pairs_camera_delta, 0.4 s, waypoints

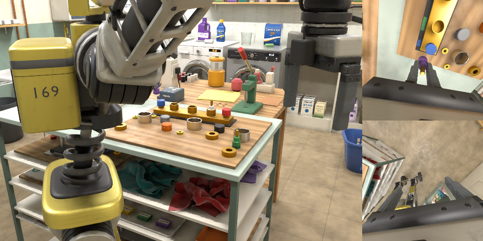R 213 -17 537, 0 94 34, 33 32 -89, 110. L -110 -156 1456, 1 94 34, -39 32 -87, 20. Base. Camera 482, 0 -94 -34

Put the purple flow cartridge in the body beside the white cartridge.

R: position x=+0 y=+0 z=+0 | L: position x=+79 y=+0 z=-51 rotation rx=-0.2 ry=+0.0 rz=+0.1 grip=-20 | base forward=+0 left=+0 turn_left=+0.0
